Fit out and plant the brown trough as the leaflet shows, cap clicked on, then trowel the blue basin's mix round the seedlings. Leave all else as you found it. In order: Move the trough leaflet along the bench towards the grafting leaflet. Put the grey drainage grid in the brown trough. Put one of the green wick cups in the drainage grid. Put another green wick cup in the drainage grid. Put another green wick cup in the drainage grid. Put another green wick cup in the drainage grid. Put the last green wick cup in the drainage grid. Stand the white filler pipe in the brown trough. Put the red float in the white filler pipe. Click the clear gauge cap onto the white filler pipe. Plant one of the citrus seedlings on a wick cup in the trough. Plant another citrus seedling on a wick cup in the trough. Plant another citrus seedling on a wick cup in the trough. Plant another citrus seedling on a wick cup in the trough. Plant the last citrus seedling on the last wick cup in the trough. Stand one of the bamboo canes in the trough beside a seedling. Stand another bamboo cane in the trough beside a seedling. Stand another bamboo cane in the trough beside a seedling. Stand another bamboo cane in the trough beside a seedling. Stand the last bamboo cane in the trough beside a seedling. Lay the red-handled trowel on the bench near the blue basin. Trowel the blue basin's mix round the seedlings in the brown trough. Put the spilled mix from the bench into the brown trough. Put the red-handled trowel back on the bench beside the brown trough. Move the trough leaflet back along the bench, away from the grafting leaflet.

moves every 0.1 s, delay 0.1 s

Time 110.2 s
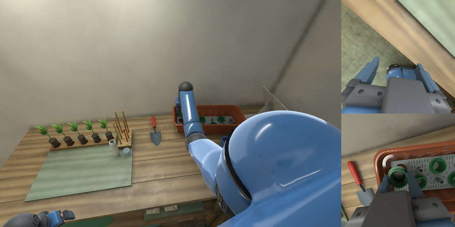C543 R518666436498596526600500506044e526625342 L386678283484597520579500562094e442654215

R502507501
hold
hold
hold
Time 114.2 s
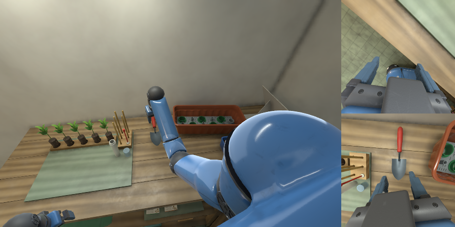C543 R472651402489596525591500542055e509635326 L386678283484597520579500562094e442654215

R453498472501490501500
R455497470501490501500
R456496470501490501500
R455497470501490502500
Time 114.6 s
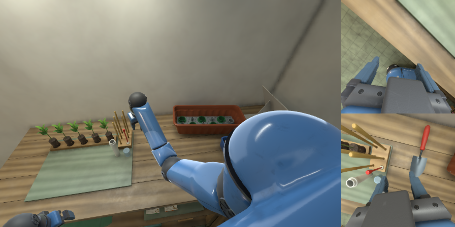C543 R451650390484596525583500555055e501636320 L386678283484597520579500562094e442654215

R455498470502490502500
R455498470502490502500
R459500469499490500500
R464503467496489496500
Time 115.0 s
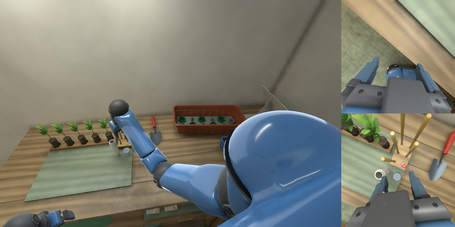C543 R431649376478595524574500567055e493636315 L386678283484597520579500562094e442654215

R475503475495490495500
R489501489
hold
hold
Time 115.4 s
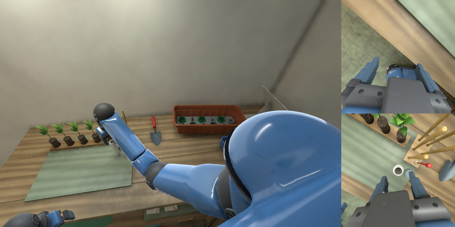C543 R422650368481597517566500575055e487632313 L386678283484597520579500562094e442654215

hold
hold
R497510502
R494521504
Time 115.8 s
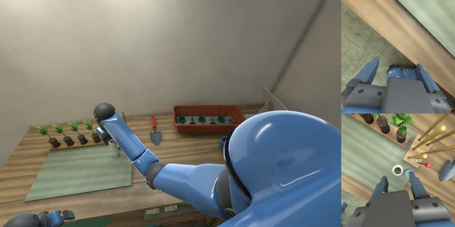C543 R422651368481597517566500575055e487633313 L386678283484597520579500562094e442654215

R495523505
R496520504
R496519504
R496517503
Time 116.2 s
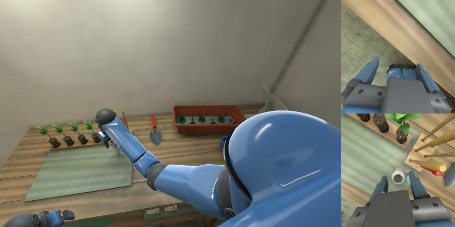C543 R420661370481597517566500575055e488633312 L386678283484597520579500562094e442654215

R498510501
hold
hold
R500499500500500500460
R500499500500500500460
